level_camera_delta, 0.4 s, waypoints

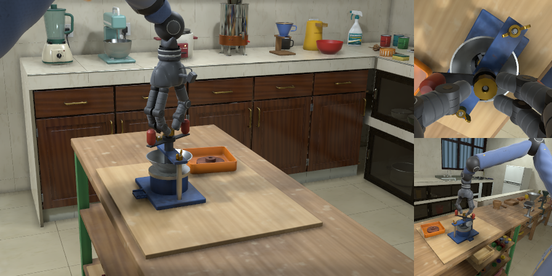R -94 408 1387, -1 100 1, -63 1 -77, 28, tips 0 -26 177, 15 25 178, -15 25 178. Base. Camera 616, 1 30 95, 100 -2 0

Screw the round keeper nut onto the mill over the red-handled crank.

R498500501500408498501t500500500i500500500m500500500 B500500500
